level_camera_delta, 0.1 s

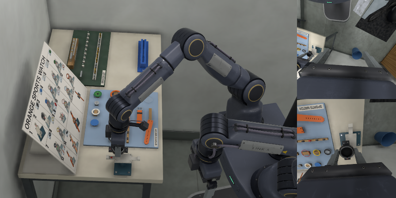R -32 1295 897, -1 100 0, 0 0 -100, 48. L 212 1063 640, 0 100 0, 25 0 -97, 110. Base. Camera 1384, 5 75 66, 100 -6 0

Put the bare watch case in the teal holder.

R516508483500500500495 L500500500500500500500 B500500500
